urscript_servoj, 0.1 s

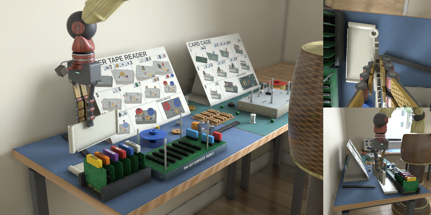R joints -34 64 10 58 0 47 122, 666 439 135, 1 1 -100, 100 3 1, 10. Torso joints 357. Base. Camera -181 1157 538, 59 -75 -32, -79 -62 -1
servoj([-0.6021, 1.1143, 0.1786, 1.0161, 0.0050, 0.8128, 2.1364])
rq_move(236)
set_torso([0.357])
set_base([0.000, 0.000, 0.0000])

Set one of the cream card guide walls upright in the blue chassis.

servoj([-0.5941, 1.0412, 0.1986, 1.0837, 0.0062, 0.8098, 1.8834])
rq_move(255)
set_base([0.000, 0.000, 0.0004])
